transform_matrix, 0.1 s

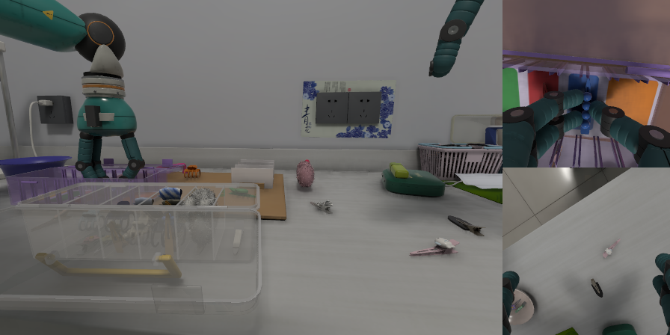R 438 -33 942, 0 0 -100, 0 100 0, 126, tips 0 -75 146, 12 74 147, -12 74 147. L 364 476 780, 0 0 -100, 55 -84 0, 4, tips 0 11 146, 12 -11 147, -12 -10 146. Base. Head 34 10. Camera 163 52 884, 81 56 -17, 56 -83 0
right matrix: -1.000 0.001 0.000 0.438 0.001 1.000 0.000 -0.033 0.000 0.000 -1.000 0.942; gripper: 0.126; thumb: 0.000 -0.075 0.146; index: 0.012 0.074 0.147; middle: -0.012 0.074 0.147
left matrix: 0.838 0.546 0.004 0.364 0.546 -0.838 0.000 0.476 0.003 0.002 -1.000 0.780; gripper: 0.004; thumb: 0.000 0.011 0.146; index: 0.012 -0.011 0.147; middle: -0.012 -0.010 0.146
base: 0.000 0.000 0.000
head: 0.599 0.174

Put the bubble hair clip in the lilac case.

right matrix: -1.000 0.002 0.000 0.438 0.002 1.000 0.000 -0.033 0.000 0.000 -1.000 0.942
left matrix: 0.838 0.546 0.006 0.364 0.546 -0.838 0.000 0.476 0.005 0.003 -1.000 0.780; gripper: 0.007; thumb: 0.000 0.013 0.146; index: 0.012 -0.013 0.147; middle: -0.012 -0.012 0.146
